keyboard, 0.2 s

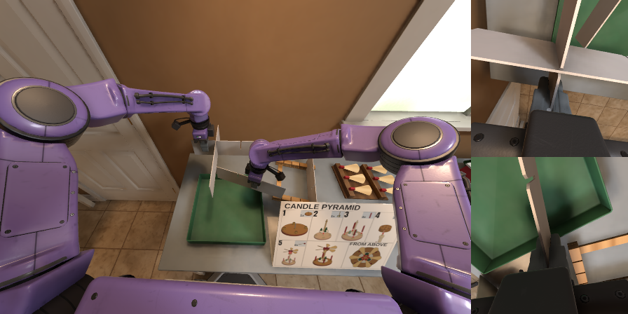R 85 601 344, 0 100 -1, 36 1 93, 6. L -128 491 459, 0 100 0, -3 0 -100, 6. Base. Camera 744, 0 77 64, 100 0 0

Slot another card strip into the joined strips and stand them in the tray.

R> a31 s9 q7 x6 L> s14 x6
